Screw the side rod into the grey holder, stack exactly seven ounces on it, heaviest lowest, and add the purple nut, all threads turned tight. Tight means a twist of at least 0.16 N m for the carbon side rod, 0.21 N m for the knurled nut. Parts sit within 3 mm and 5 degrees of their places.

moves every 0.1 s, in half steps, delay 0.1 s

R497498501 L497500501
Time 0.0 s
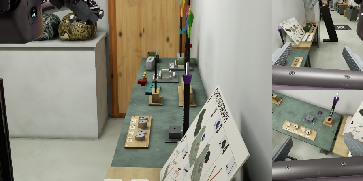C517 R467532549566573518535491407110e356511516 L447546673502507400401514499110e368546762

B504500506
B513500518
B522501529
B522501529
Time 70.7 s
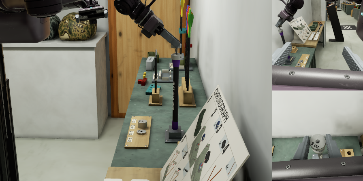C517 R534558584577564498498500400034e437514523 L453546679510507401401514491110e367546761

R497508501
R497508501
R498508499
R498508499
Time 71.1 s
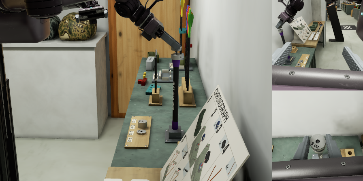C517 R534560584577564498498500400034e437515523 L453546679510507401401514491110e367546761

R497508498
R496508500
R497510501
R498510499
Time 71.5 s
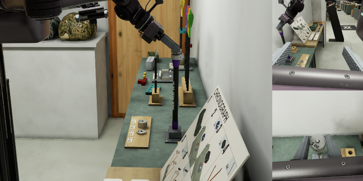C517 R534562584577564498498500400034e437516523 L453546679510507401401514491110e367546761

R498506499
hold
hold
R497500501500500500516
hold
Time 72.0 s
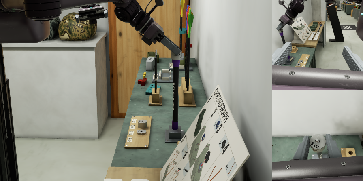C517 R534564584577564498498500400034e437516523 L453546679510507401401514491110e367546761

hold
hold
R498498499
hold
R491498499500498500500
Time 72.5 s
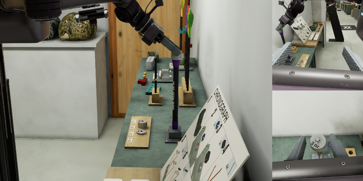C517 R534564584577564498498500400050e437516523 L453546679510507401401514491110e367546761

R476498501499496502500
R453502496498490503500
R432510488500484504500
R432530469498480506500
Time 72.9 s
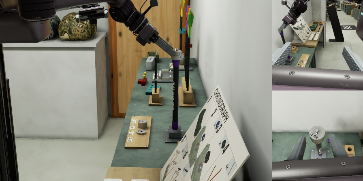C517 R528565583576565502503499400050e433516521 L453546679510507401401514491110e367546761

R459552446498478506500
R486568432498478506497
R501576430498478506500
R518578441498478506500
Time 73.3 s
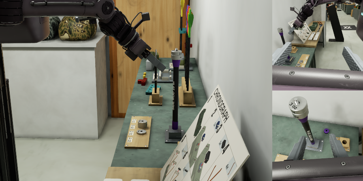C517 R520577571571569513519498402050e415518514 L452546679510507401401514491110e367546761

R532578456498478506500
R546578475498478506496
R560574491498478506500e571520523
R569572503498478506500e587518534
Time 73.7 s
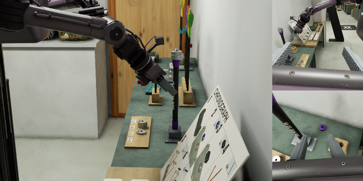C517 R529594563564573524536499407043e417521514 L453546679510507401401514491110e367546761

R574566511497480505500e593526544
R571566514497480505500e592530553
R567570514498480506500
R557574510498484506497
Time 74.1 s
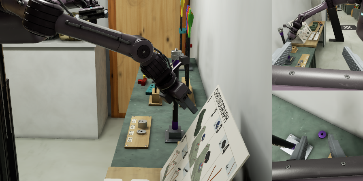C517 R545611565556576533551500414043e436526524 L453546679510507401401514491110e367546761

R542580508498490503500
R526572504
R511550502500500500500
R501528498500500500500
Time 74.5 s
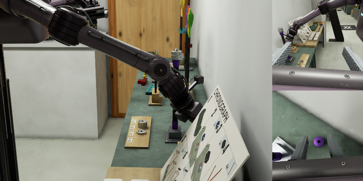C517 R554627567552578536557500418040e450535537 L453546679510507401401514491110e366546761

hold
hold
hold
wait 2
R502508504
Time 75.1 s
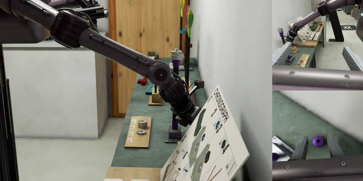C517 R554629567552578536557500418040e451537540 L453546679510507401401514491110e366546761

R505520508
R505532508
R506536506
R502534504
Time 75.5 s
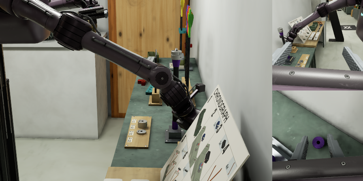C517 R556633568552578536557500418040e453540543 L453546679510507401401514491110e367546761

R499526502
R496514500
hold
hold
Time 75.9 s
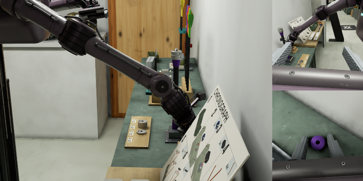C517 R556640568552578536557500418040e455544548 L453546679510507401401514491110e366546761

R497498501500500500460
hold
hold
hold
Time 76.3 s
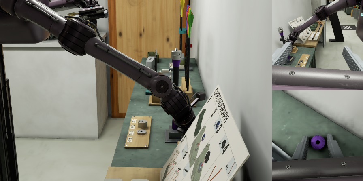C517 R556640568552578536557500418031e455544548 L453546679510507401401514491110e366546761

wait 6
R497496501
hold
hold
hold
R497484501
R497466501
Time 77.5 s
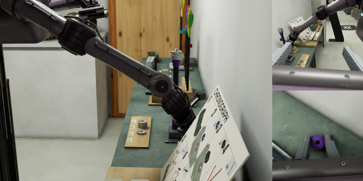C517 R556639569551578536557500418029e455544548 L453546679510507401401514491110e366546761

R497440498500506500500
R492420497500510500500
R476410492500514500500
R457412489500518500500
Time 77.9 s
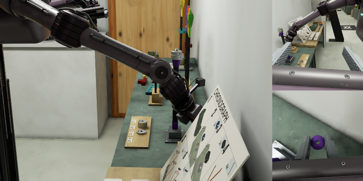C517 R555625568554578533552500415029e451537540 L453546679510507401401514491110e366546761

R441418489500520500500
R432424488500518500500
R426428486500518500500
R428428488502518501500
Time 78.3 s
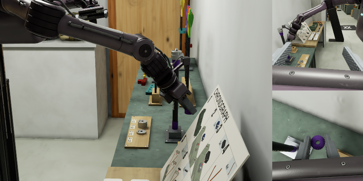C517 R542608565558578524539499408029e438528525 L453546679510507401401514491110e366546761

R429426493502518501500
R434422499500518500500
R443420512499520502500
R454416525499522502500
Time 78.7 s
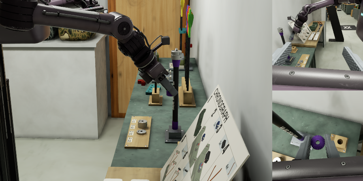C517 R527591563561577516525500403029e422521516 L453546679510507401401514491110e367546761

R470416540500522500500
R483416553502520501500
R495418561501520503500e567474525
R506422563499520502500
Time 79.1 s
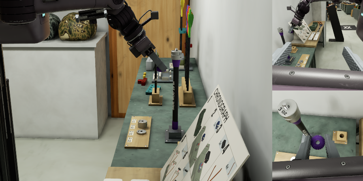C517 R521572572563578506509500400029e422518516 L453546679510507401401514491110e367546761

R516432557500516500500
R523444545500512500500
R525460528500508500500
R522476514e531484522
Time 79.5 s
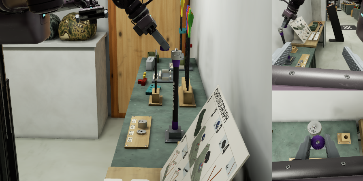C517 R526559583563578499498500400029e438512524 L453546679510507401401514491110e367547761

R512490503e514484511
R503498499e504490505
Re500504500
hold
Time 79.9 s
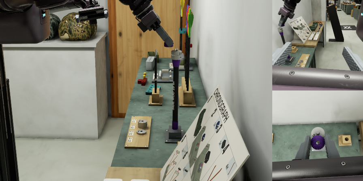C517 R528557584563578498497500400029e441509527 L453546679510507401401514491110e367547761

hold
hold
hold
R500498500
R506498499
